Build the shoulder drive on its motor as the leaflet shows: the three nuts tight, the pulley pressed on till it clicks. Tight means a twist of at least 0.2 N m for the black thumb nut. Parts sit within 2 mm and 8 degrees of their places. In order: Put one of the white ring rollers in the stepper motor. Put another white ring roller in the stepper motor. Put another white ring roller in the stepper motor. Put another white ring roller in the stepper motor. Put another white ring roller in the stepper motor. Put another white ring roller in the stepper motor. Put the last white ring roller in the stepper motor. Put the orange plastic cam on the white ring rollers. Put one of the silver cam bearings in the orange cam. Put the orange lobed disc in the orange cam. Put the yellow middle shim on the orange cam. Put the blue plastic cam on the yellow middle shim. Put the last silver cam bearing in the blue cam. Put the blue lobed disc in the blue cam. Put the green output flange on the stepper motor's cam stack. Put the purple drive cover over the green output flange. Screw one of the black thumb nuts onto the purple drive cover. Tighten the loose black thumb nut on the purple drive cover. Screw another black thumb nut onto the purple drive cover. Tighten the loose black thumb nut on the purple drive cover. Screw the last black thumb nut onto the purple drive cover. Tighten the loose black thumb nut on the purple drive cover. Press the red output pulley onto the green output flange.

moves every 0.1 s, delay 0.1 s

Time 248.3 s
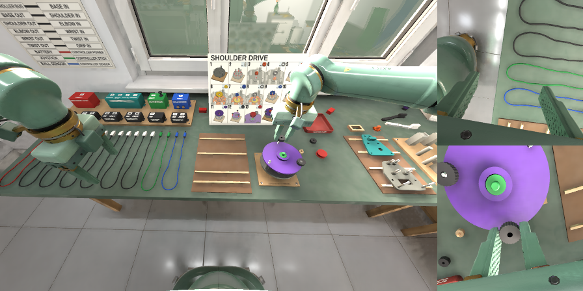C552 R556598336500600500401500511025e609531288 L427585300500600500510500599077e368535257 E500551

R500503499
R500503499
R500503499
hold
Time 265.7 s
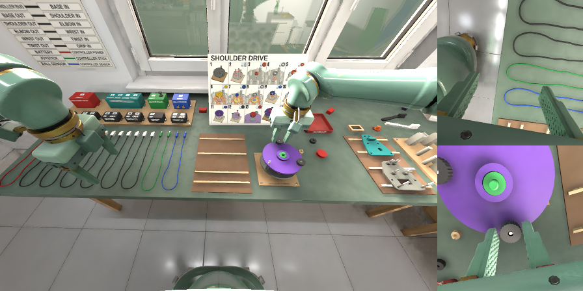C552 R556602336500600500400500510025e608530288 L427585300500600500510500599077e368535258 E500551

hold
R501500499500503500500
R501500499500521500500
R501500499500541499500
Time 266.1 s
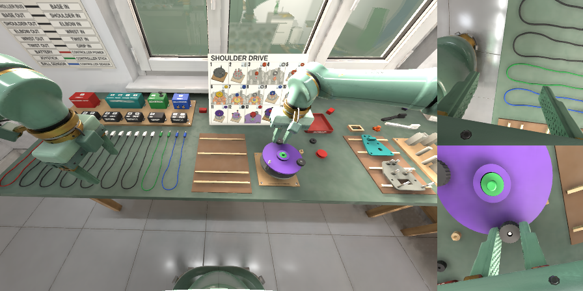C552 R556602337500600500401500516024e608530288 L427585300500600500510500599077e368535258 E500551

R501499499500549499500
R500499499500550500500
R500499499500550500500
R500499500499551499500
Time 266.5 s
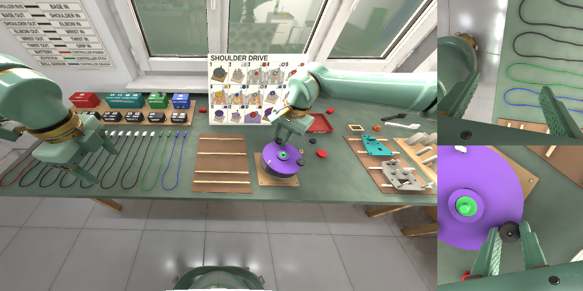C552 R556602336500600501438499578024e609532288 L427585300500600500510500599077e368535258 E500551

R500499500499551499500
R500499500500551499500
R500499500500551500500
R500499500500551500500
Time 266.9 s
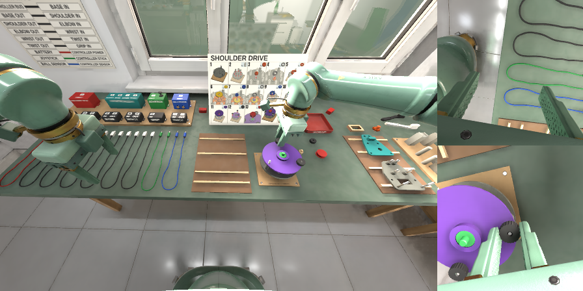C552 R556602336500600500521500598025e609536288 L427585300500600500510500599077e368535258 E500551

R500499501500550500500
R500499501500550499500
R500499501500550499500
R500499501501551500500
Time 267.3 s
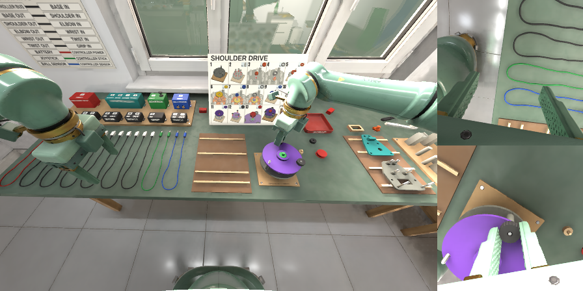C552 R556602336500600499578501563025e609539288 L427585300500600500510500599077e368535258 E500551

R500499501501550499500
R500499501501550499500
R500499501501550499500
R500499501501551499500
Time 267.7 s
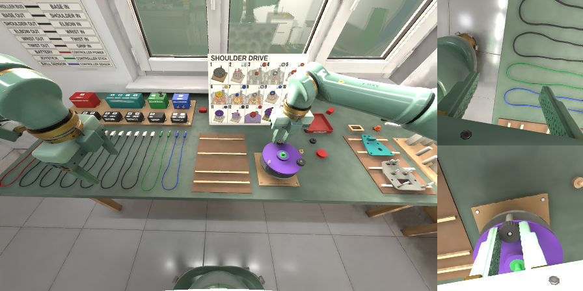C552 R556602336500600500598500481024e610543288 L427585300500600500510500599077e368535258 E500551

R501499501500550499500
R501499501500551499500
R501499501500550499500
R501499501500551499500
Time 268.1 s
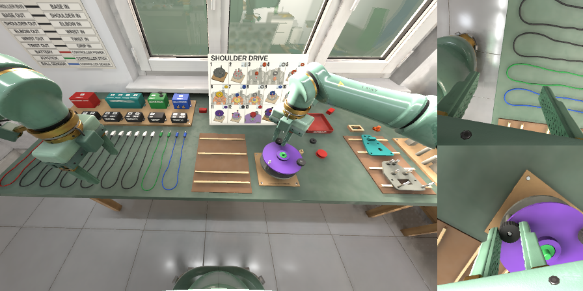C552 R556602336499600500557500418025e610547287 L427585300500600500510500599077e368535258 E500551

R501499501500551499500
R501499501500551499500
R501499501500551499500
R501499500500550499500
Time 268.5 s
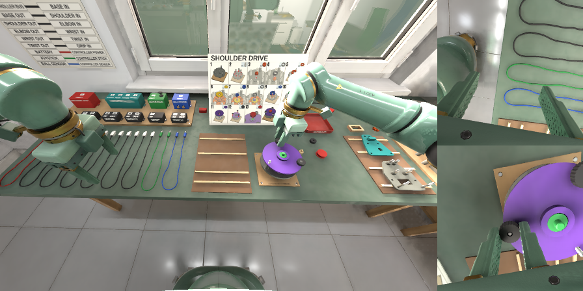C552 R556602336499600500483500401025e609552287 L427585300500600500510500599077e368535258 E500551

R501499500500551499500
R501499500500547499500
R501499500500533500500
R501499500500519500500
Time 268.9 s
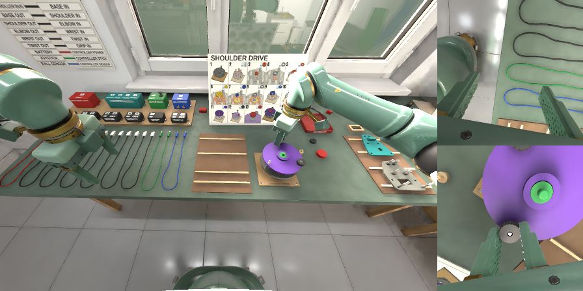C552 R556602336500600500429500430025e608555287 L427585300500600500510500599077e368535258 E500551

R501499500500508500500
hold
hold
R501499500500499500514
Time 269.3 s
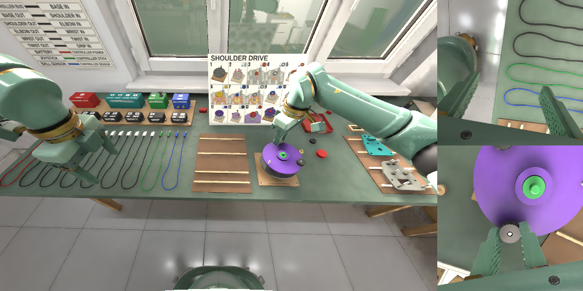C552 R556602336500600500421500439025e608557286 L427585300500600500510500599077e368535258 E500551

R501499500500499500506
hold
hold
R499499499500496500500
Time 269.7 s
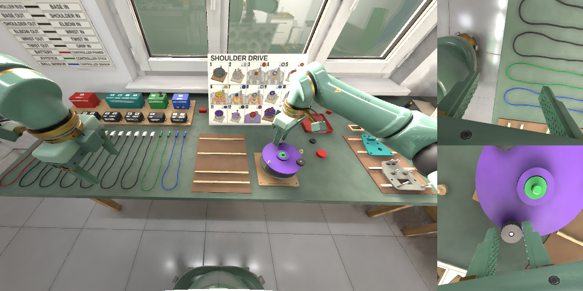C552 R557602337500600500421500438031e608556286 L427585300500600500510500599077e368535258 E500551

R499499499500477500500
R500500499500457500500
R500499499500448500500
R500499499500446501500
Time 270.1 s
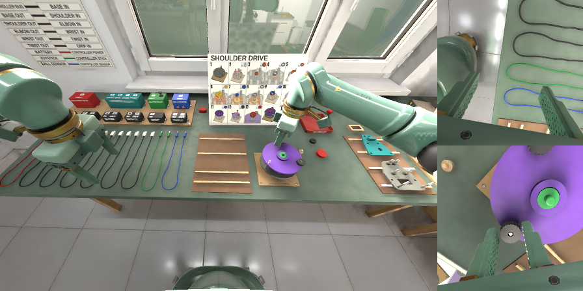C552 R556602336500600500465500406031e608553287 L427585300500600500510500599077e368535258 E500551

R501499500500445501500
R501499500500446500500
R500499499500447500500
R500499499500446501500
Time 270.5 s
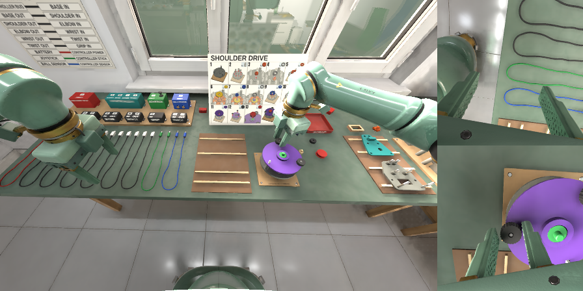C552 R556602336500600500545500411031e609548287 L427585300500600500510500599077e368535258 E500551

R500499500500446501500
R500499500500446501500
R500499499500447501500
R500500499501446501500
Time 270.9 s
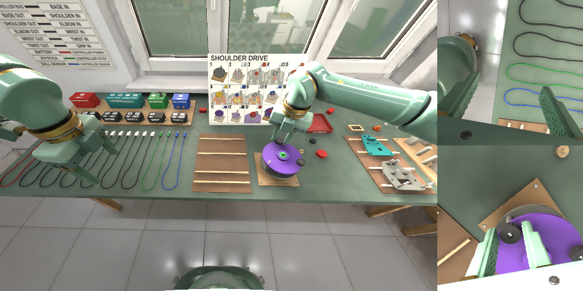C552 R556602337500600500593500464031e609544288 L427585300500600500510500599077e368535258 E500551

R500500500501446501500
R500499500500446500500
R500499499500447500500
R500499500500446501500
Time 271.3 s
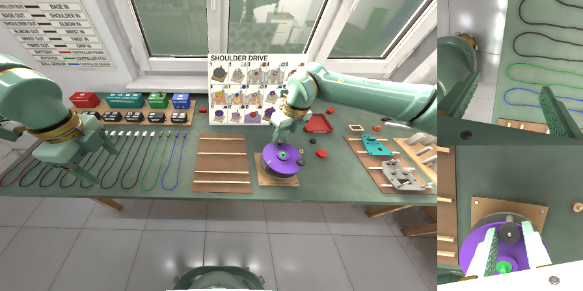C552 R556602337500600500590500544031e609540288 L427585300500600500510500599077e368535258 E500551

R501499499500446501500
R500499499500447500500
R500499500500446500500
R500500500500447501500
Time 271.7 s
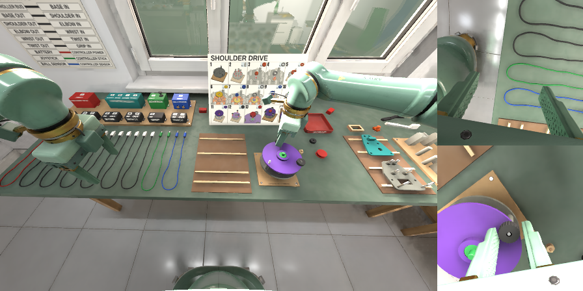C552 R556602336500600500518500598031e609535288 L427585300500600500510500599077e368535258 E500551

R500499500500446501500
R501499499500447500500
R500499499500446500500
R500500499499446501500
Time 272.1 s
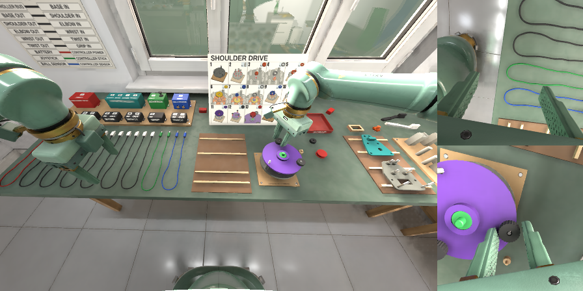C552 R556602336500600500440500580031e608532288 L427585300500600500510500599077e368535258 E500551

R500499500500447501500
R500499500500448500500
R500500499500461500500
R500500499500477500500
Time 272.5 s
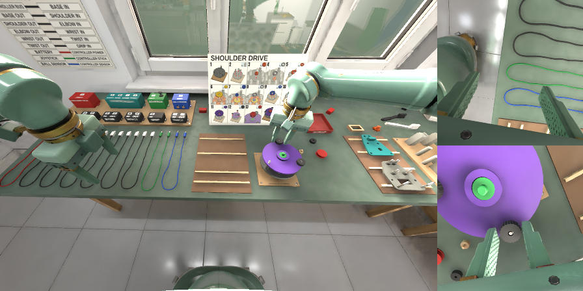C552 R556602337500600500403500525031e608530289 L427585300500600500510500599077e368535258 E500551

R500500500500489500500
hold
hold
R500500499500500500469
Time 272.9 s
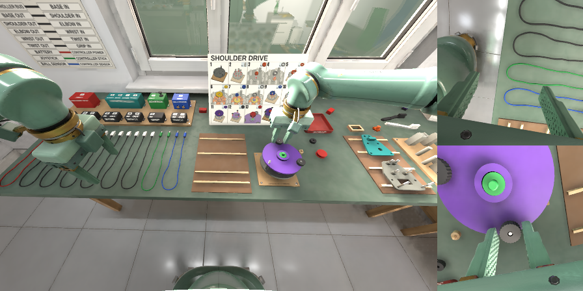C552 R556602337500600500400500510031e608530289 L427585300500600500510500599077e368535258 E500551

hold
hold
hold
R501499500500504500500
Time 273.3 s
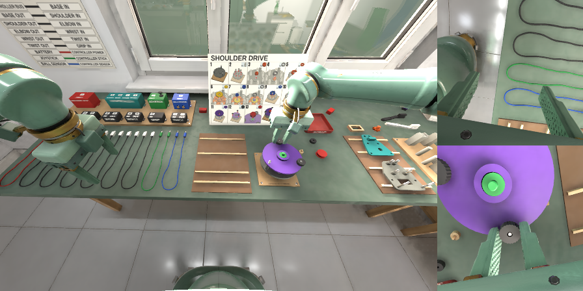C552 R556602336500600500400500510025e608530289 L427585300500600500510500599077e368535258 E500551

R501499500500523500500
R501499500500543500500
R501499500500552499500
R501499500500553499500
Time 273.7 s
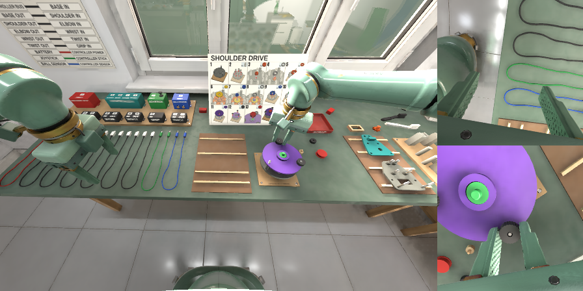C552 R556602336500600500420500560025e608532288 L427585300500600500510500599077e368535258 E500551

R500499500500553499500
R500499500500553499500
R500499500500554499500
R500499500500553499500
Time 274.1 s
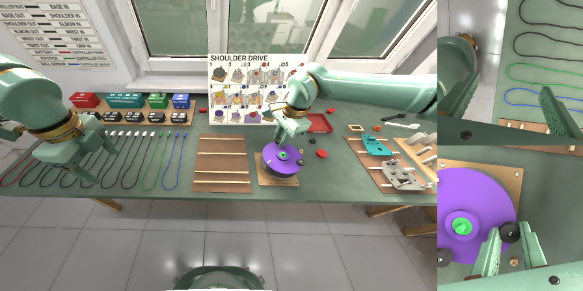C552 R556602336500600500489500599025e609535288 L427585300500600500510500599077e368535258 E500551

R500499500500553499500
R500499500500554500500
R500499501501553500500
R500499501501553499500
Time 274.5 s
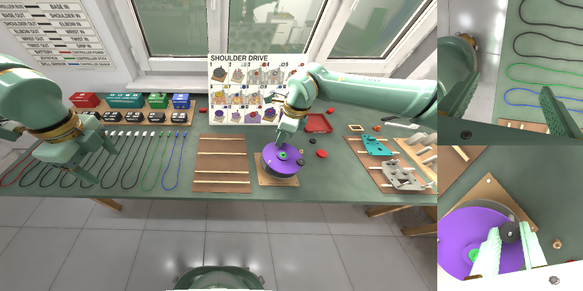C552 R556602336500600500565501576025e609538288 L427585300500600500510500599077e368535258 E500551

R500499501500553499500
R500499501500553499500
R500499501501553499500
R500499501501553499500
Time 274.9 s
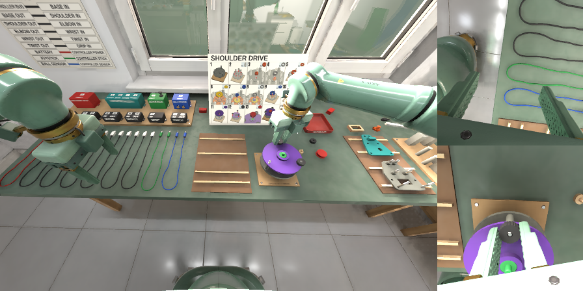C552 R556602336500600499599501515025e609541288 L427585300500600500510500599077e368535258 E500551

R500499501501554499500
R500499501500553499500
R501499501500553499500
R501499501500554499500
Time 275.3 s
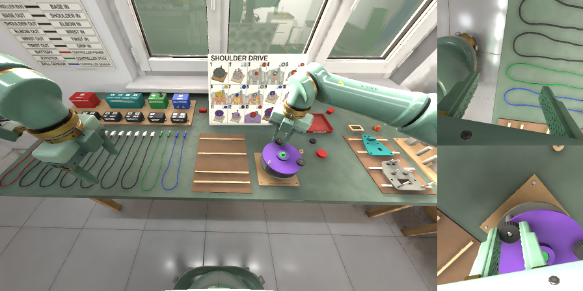C552 R556602336499600500572500430025e610546287 L427585300500600500510500599077e368535258 E500551

R501499501500554499500
R501499501500553499500
R501499501500553499500
R501499501500553499500
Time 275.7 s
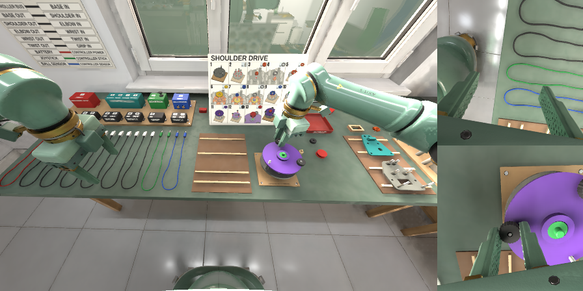C552 R556602336499600500498500400025e609551287 L427585300500600500510500599077e368535258 E500551

R501499500500553499500
R501498500500551499500
R501498500499538499500
R501498500500522500500
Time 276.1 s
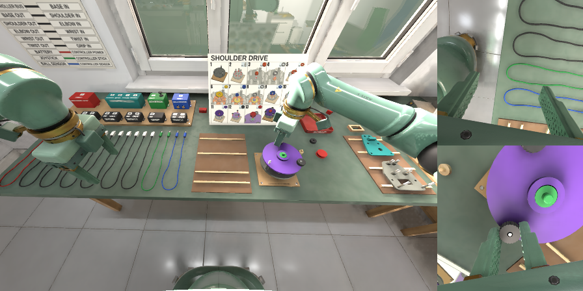C552 R556602336500600500433500426025e608555287 L427585300500600500510500599077e368535257 E500551

R501498500500513500500
R501498500500508500500
R500498500500505500500
R500498500500503500500
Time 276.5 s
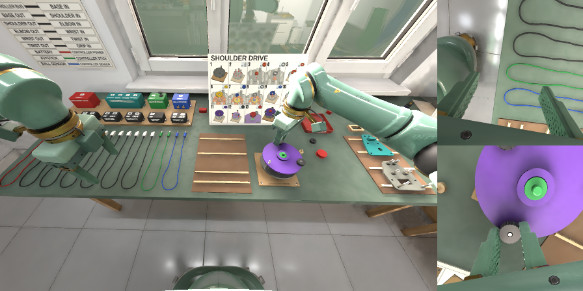C552 R556602336500600500422500437025e608556286 L427585300500600500510500599077e368535258 E500551

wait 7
R501498500500500500515
R501498500500500500506
hold
hold
hold
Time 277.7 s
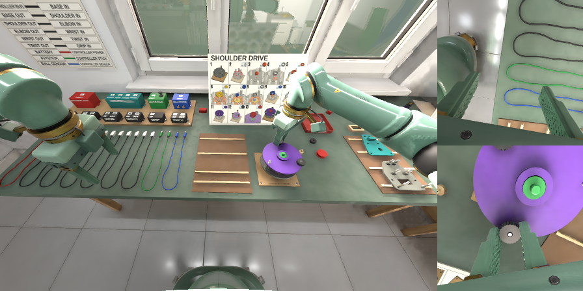C552 R556602336499600500421499438025e608556286 L427585300500600500510500599077e368535258 E500551

hold
R500499499
hold
R499500499500497500500
